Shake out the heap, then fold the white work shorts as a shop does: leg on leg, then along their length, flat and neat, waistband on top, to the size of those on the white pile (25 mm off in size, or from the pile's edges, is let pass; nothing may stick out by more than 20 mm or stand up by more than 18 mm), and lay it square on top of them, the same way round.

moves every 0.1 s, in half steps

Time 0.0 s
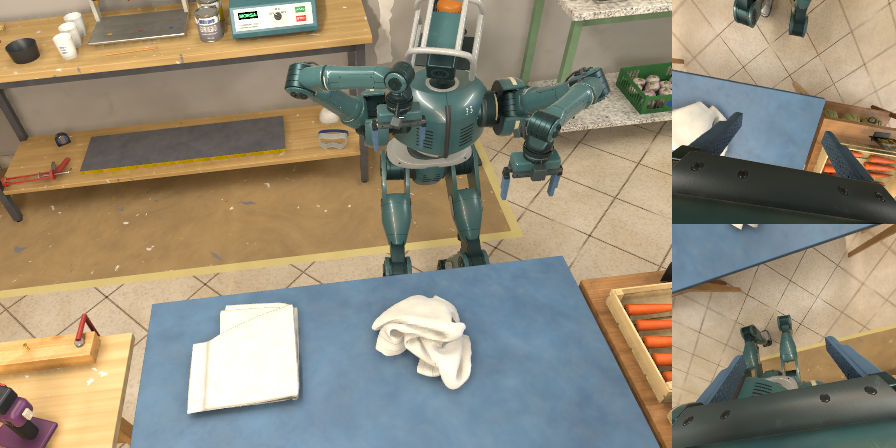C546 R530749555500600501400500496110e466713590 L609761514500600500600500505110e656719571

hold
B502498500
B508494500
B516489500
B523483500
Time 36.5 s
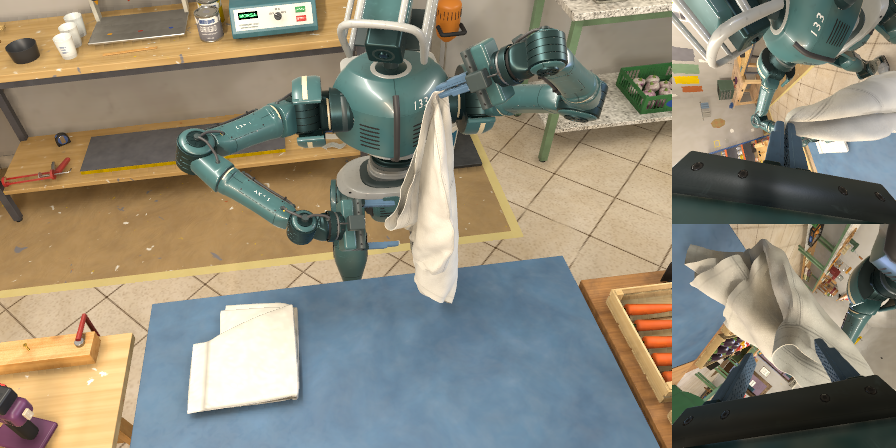C546 R521740474595524521497440580082e410700501 L542658483431557544538581455003e619678498

R533510507
R520506506
R509504503
hold
hold
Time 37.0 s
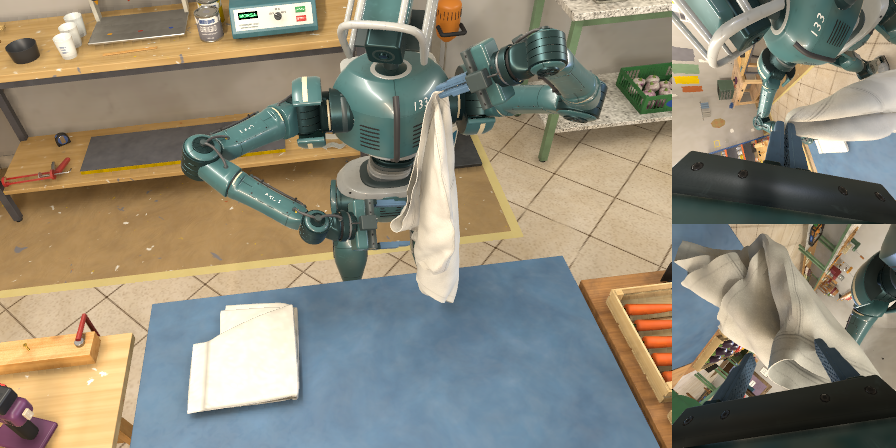C546 R528742476595524521497440580082e413702498 L542658483431557544538581455003e618678498

hold
hold
hold
hold
hold
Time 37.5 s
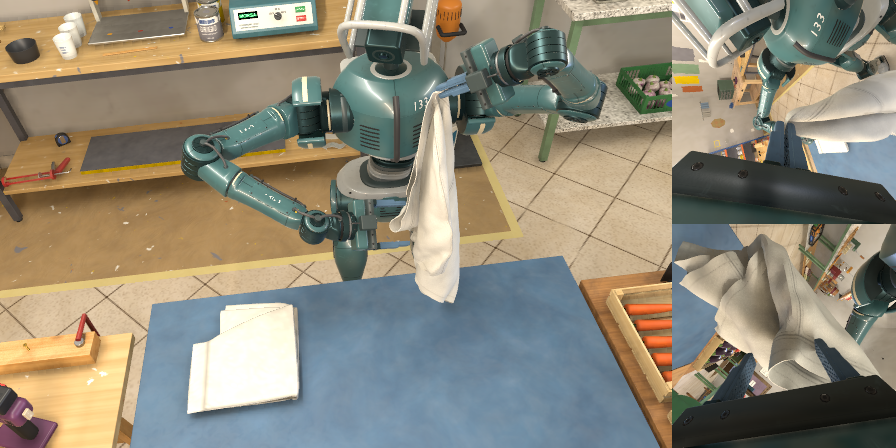C546 R527742476595524521498440580082e413702498 L542658483431557544538581455003e618678498

hold
hold
hold
hold
hold
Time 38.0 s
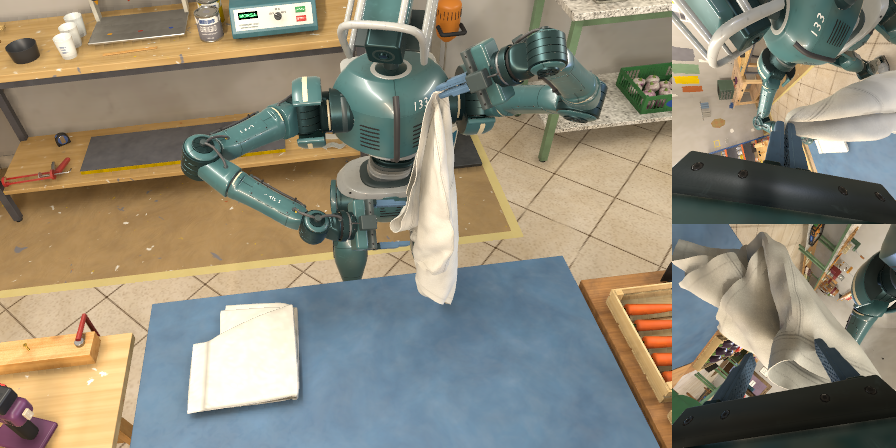C546 R527742476595524521498440580082e413702498 L542658483431557544538581455003e619678498

hold
hold
hold
hold
hold
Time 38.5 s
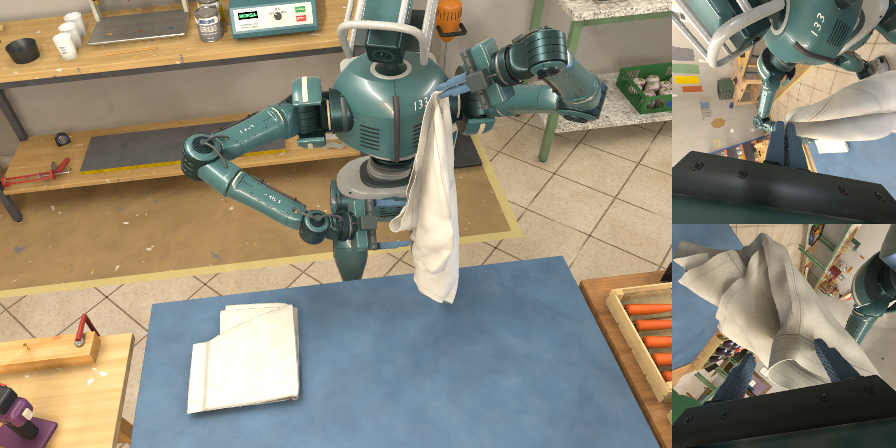C546 R527742476595524521498440580082e413702498 L542658483431557544538581455003e619678498

hold
hold
hold
hold
hold
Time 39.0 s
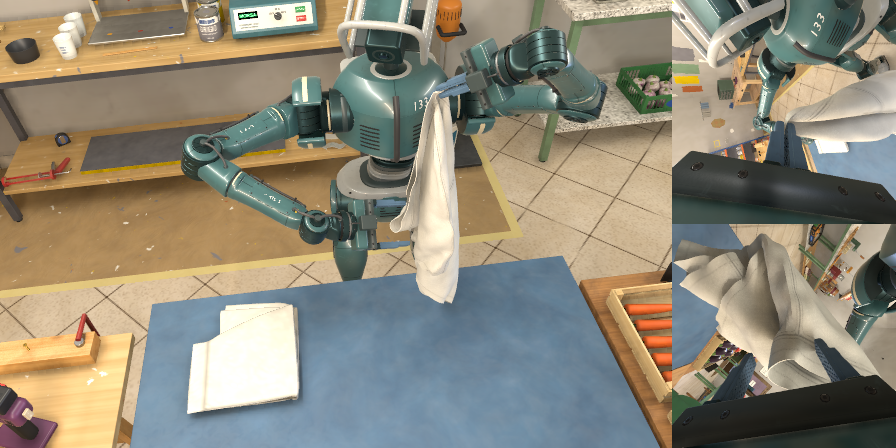C546 R527742476595524521498440580082e413702498 L542658483431557544538581455003e619678498

hold
hold
hold
hold
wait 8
R500500500500500500487
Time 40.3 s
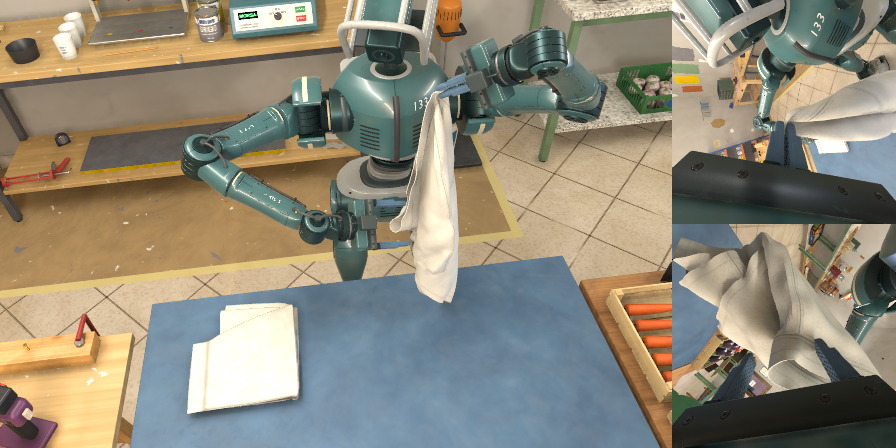C546 R527742476595524521498440580082e413702498 L542658483431557544538581455003e619678498

hold
R503500501500500500477
hold
R504502500500500500483
R504502500
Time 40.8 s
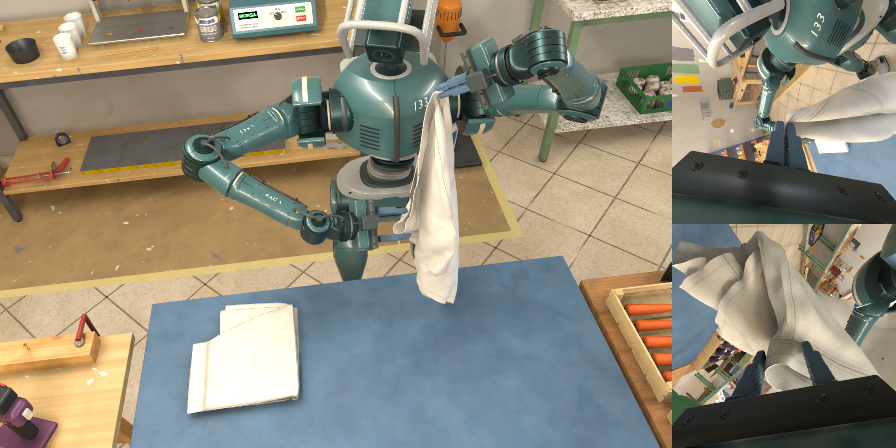C546 R528743476595524521497440580049e414702498 L542658483431557544538581455003e618678498

R503500501500500500490
R504500502500500500490
R504500502500500500490
R501500502500500500490
R500500500500500500492
